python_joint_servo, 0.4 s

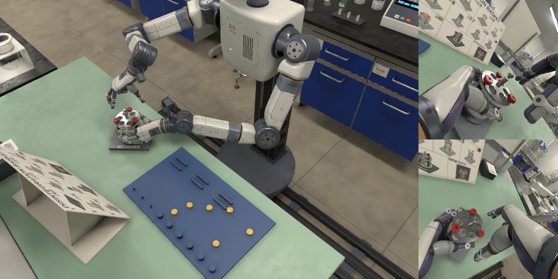R joints 70 38 -62 111 40 -114 88, 561 -194 152, 0 -1 -100, 82 -57 0, 96, tips 15 -12 123, 24 104 125, 7 106 125, -10 40 66, -21 39 60. L joints 25 2 -43 90 8 -26 94, 591 -164 78, 20 -96 -19, -98 -21 0, 96, tips 15 11 123, 21 -104 125, 4 -105 125, -12 -105 122, -28 -104 103. Torso joints 630. Base. Camera 971 774 1008, -43 -52 -74, -73 68 -6
right.servo_j([1.222, 0.658, -1.087, 1.944, 0.706, -1.985, 1.532])
right.gripper.move(0.096)
right.move_thumb(0.015, -0.012, 0.123)
right.move_index(0.024, 0.104, 0.125)
right.move_middle(0.007, 0.106, 0.125)
right.move_ring(-0.010, 0.040, 0.066)
right.move_little(-0.021, 0.039, 0.060)
left.servo_j([0.430, 0.031, -0.751, 1.574, 0.135, -0.452, 1.637])
left.gripper.move(0.096)
left.move_thumb(0.015, 0.011, 0.123)
left.move_index(0.021, -0.104, 0.125)
left.move_middle(0.004, -0.105, 0.125)
left.move_ring(-0.012, -0.105, 0.122)
left.move_little(-0.028, -0.104, 0.103)
torso.move(0.630)
base.move(0.000, 0.000, 0.000)

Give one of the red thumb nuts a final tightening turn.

right.servo_j([1.222, 0.658, -1.086, 1.945, 0.707, -1.986, 1.533])
right.move_index(0.024, 0.106, 0.125)
left.servo_j([0.429, 0.031, -0.750, 1.576, 0.135, -0.454, 1.637])
left.gripper.move(0.065)
left.move_thumb(0.015, -0.009, 0.124)
left.move_index(0.021, -0.097, 0.125)
left.move_middle(0.004, -0.088, 0.125)
left.move_ring(-0.012, -0.085, 0.122)
left.move_little(-0.027, -0.087, 0.109)
